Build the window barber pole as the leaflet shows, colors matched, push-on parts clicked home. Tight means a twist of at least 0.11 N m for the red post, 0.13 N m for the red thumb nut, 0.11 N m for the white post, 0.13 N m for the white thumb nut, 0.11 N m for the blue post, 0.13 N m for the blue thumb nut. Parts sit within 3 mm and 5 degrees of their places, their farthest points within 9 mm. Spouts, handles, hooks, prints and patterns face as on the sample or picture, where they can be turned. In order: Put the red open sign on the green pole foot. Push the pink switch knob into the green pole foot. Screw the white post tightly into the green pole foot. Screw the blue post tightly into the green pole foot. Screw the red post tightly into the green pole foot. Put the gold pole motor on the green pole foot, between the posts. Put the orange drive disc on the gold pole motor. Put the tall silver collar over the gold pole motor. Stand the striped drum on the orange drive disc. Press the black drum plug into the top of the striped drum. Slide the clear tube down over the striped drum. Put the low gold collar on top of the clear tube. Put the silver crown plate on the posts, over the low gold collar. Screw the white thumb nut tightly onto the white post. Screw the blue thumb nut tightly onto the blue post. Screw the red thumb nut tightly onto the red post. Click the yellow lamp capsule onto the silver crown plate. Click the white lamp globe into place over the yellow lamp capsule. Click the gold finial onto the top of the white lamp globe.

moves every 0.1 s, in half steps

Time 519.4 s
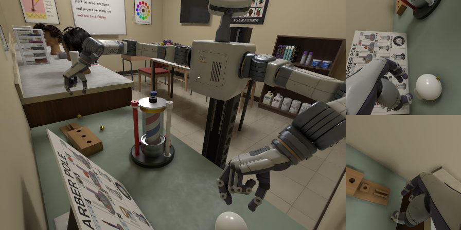C526 R388573452500600501417500444024t515518624i516572625m506544574r490540566l478539559e433529543 L543583318486592464593500464034t515477624i523429625m506429625r490460566l479461559e636539371

R460580559500476500500t500499500i500497500
R460580559500476500500t500505499i500489498m500500498r500500499l500500499
R460580557498478500500t500502500i500498500m500500501r499500500l501500500
R465574551498480500500t501511498i501493498m500500499r500500499l501500499
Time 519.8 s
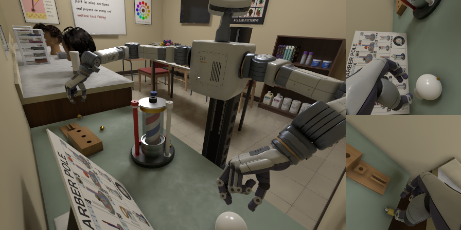C526 R382588462500600500426500433017t515522624i516565624m506543573r490540565l479539559e436534552 L543583318486592464593500464034t515477624i523429625m506429625r490460566l479461559e636539371

R471568543500484500500t500502500i500505501m500500501r500500501l500500501
R481552525500490500500i499504501
R492538512
R498520502500498500500
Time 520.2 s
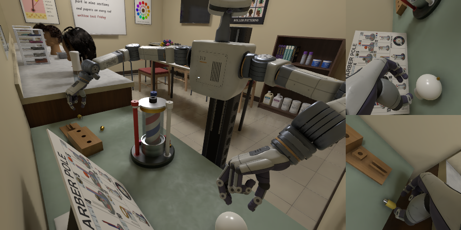C526 R377600468500600500432500427017t516524624i515569626m506543574r490540566l478539560e437536555 L543583318487592464593499464034t515477624i523429625m506429625r490460566l479461559e636539371

hold
hold
hold
R500516500
R500532498e498500494
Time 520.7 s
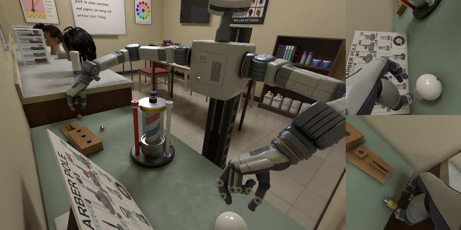C526 R377601468500600500432500427017t516524624i515569626m506543574r490540566l478539560e437537554 L543583318487592464593499464034t515477624i523429625m506429625r490460566l479461559e636539371

R500546500
R500546500
R502544500
R500532498
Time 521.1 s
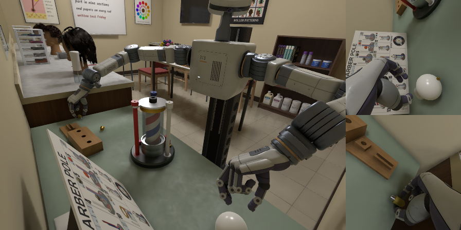C526 R377611468500600500432500427017t516524624i515569626m506543574r490540566l478539560e436538552 L543583318487592464593499464034t515477624i523429625m506429625r490460566l479461559e636539371

R500516500
hold
hold
hold
Rt499504501i500494500
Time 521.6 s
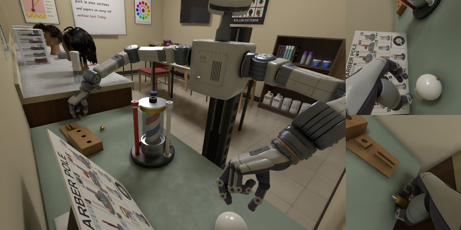C526 R377612468500600500432500427017t516524624i515569626m506543574r490540566l478539560e436539552 L543583318487592464593499464034t515477624i523429625m506429625r490460566l479461559e636539371

hold
Rt499505500i500494500
Rt500506500i500493500
Rt500506500i500494500
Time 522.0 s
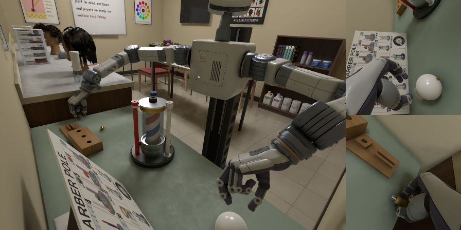C526 R377612468500600500432500427008t515530625i515562626m506543574r490540566l478539560e436539552 L543583318487592464593499464034t515477624i523429625m506429625r490460566l479461559e636539371

Rt500505500i501493500
Rt501504498i501495498
R500502500t501509497i502489496m500500498r500500498l501501498
Rt502515495i503485494m500500497r500500497
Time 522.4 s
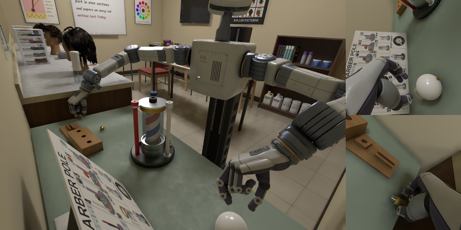C526 R377612468500600500432500427006t515531625i516559626m506544574r490540566l479539560e436539552 L543583318487592464593499464034t515477624i523429625m506429625r490460566l479461559e636539371

Rm500500497l501500497
Rt502516495i502486495m500500497r500500497l501500497
Rm500500497r500500497
Rm500500497r500500497l500500498
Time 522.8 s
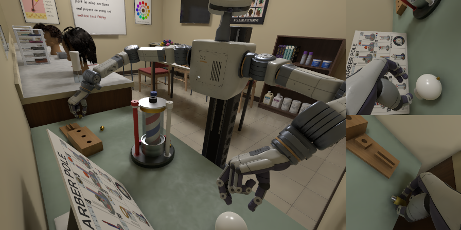C526 R377612468500600500432500427005t515531624i516559626m506544570r490540562l479540556e436539552 L543583318487592464593499464034t515477624i523429625m506429625r490460566l479461559e636539371

Rm500500497r500500497l500500498
hold
Rm500500497r500501497l500501498
R500490500
R500470498m500500497l500501498
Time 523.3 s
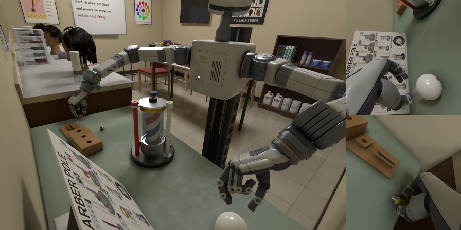C526 R377612468500600500432500427005t515531624i516559626m506544566r490541558l479540553e436539552 L543583318487592464593499464034t515477624i523429625m506429625r490460566l479461559e636539371

R512448492500498506500r499501498
R533434481502490516500
R555426470501484526500m500501498r500501499l500501499
R565422462503480530500
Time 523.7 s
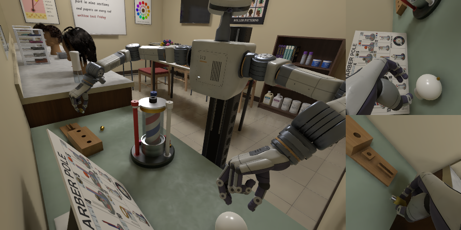C526 R383599465490599501437494423005t515531624i516559626m507544563r490541556l478541551e438536556 L543583318487592464593499464034t515477624i523429625m506429625r490460566l479461559e636539371

R571422456503480532500m500501499r500502499
R573420456503478534500
R573420456503478534500
R573420458503478534500
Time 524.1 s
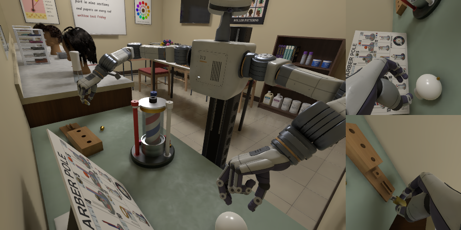C526 R395585457469595500450483415005t515531624i516559626m507545562r490543556l478542551e439534559 L543583317487592464593499464034t515477624i523429625m506429625r490460566l479461559e636539371

R571422458503480534500e494484488 Le500502500
R571424458503478534500
R573422456503478534500
R571424458503478534500
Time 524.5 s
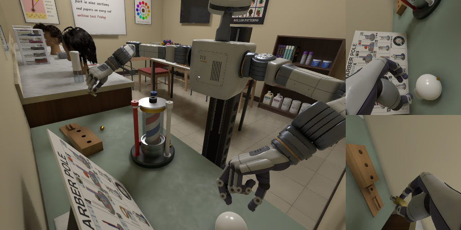C526 R409569448447585495468475409005t515531624i516559626m507545562r490543556l478542551e437531555 L543583318487592464593499464034t515477624i523429625m506429625r490460566l479461559e636539371

R571424458503478534500
R571424460503478534500
R573428458503480532500e485474450
R575436456503480534500
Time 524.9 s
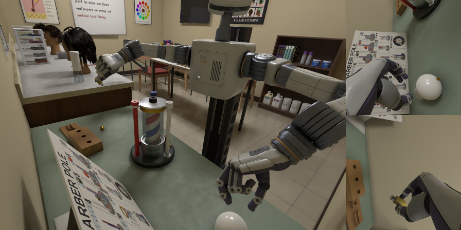C526 R423552439430570487489472405005t515531624i516559626m507545562r490543556l478542551e434528547 L543583318487592464593499464034t515477624i523429625m506429625r490460566l479461559e636539371

R577448454503478534500
R581460450503478534500
R587474448503478534500
R592488445503478534500e493482404
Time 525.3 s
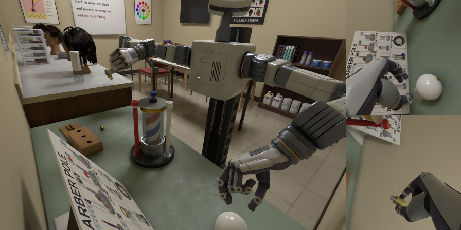C526 R440541428417550476512474404005t515531624i516559626m507545562r490543556l478542551e432524532 L543583318487592464593499464034t515477624i523429625m506429625r490460566l479461559e636540371

R594498443503478534500
R596502443503478534500
R598506443503478534500
R596504441501478534500e521486387
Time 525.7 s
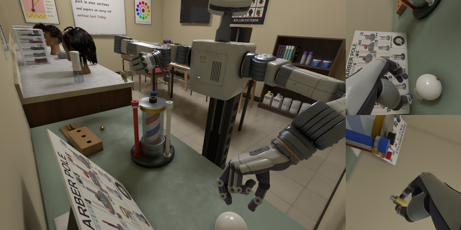C526 R460540416412529463532482407005t515531624i516559626m507545562r490543556l478542551e432522510 L543583318487592464593499464034t515477624i523429625m506429625r490460566l479461559e636539371

R596504441501478534500
R596504443503478534500
R592508445503480532500
R581512448503482530500e540490413
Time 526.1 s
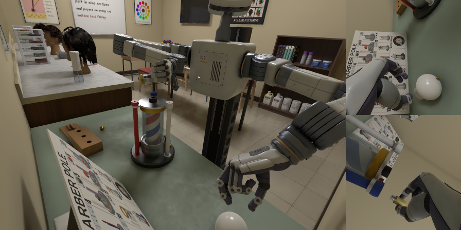C526 R479540403413509451549493413005t515532624i516559626m507545562r490543556l478542551e439520488 L543583318487592464593499464034t515477624i523429625m506429625r490460566l479461559e636539371

R561520462501486522500e532496437
R535528479502492512500
R512528494500496504500
hold
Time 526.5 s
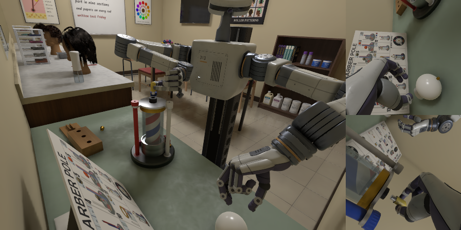C526 R488545398416500445555500416005t515532624i516559626m507545562r490543556l478542551e443521478 L543583317487592464593499464034t515477624i523429625m506429625r490460566l479461559e636539371

hold
hold
hold
R500508500
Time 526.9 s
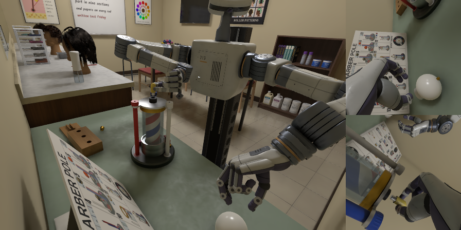C526 R488545398417500445555499417005t515532624i516559626m507545562r490543556l478542551e443522479 L543583317487592464593499464034t515477624i523429625m506429625r490460566l479461559e636539371

R500518500
R500522498498500500500
R500520498
R500518500
